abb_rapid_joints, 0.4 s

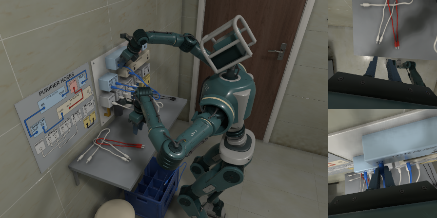R joints 123 -5 -96 53 91 -85 58, 590 55 1227, 58 -2 -81, -1 -100 2, 13. L joints 108 80 -87 127 98 -95 39, 367 317 1048, 20 -3 -98, -15 -99 0, 28. Torso joints 375. Base. Camera -83 1097 1763, 32 -77 -56, -92 -39 1
T_ROB_R: MoveAbsJ [123.1,-4.9,-95.5,52.7,90.6,-85.1,57.5], vmax, fine, tool0;
T_ROB_R: g_MoveTo 12.7;
T_ROB_L: MoveAbsJ [107.9,79.5,-87.4,126.8,97.5,-95.3,39.5], vmax, fine, tool0;
T_ROB_L: g_MoveTo 27.9;
Set_torso [374.6];
Set_base [0.0,0.0,0.0];

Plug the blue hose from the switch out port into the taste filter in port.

T_ROB_R: MoveAbsJ [123.4,-4.0,-95.4,54.6,90.2,-84.8,58.7], vmax, fine, tool0;
T_ROB_R: g_MoveTo 0.0;
T_ROB_L: MoveAbsJ [108.0,79.6,-87.4,126.9,97.5,-95.3,39.5], vmax, fine, tool0;
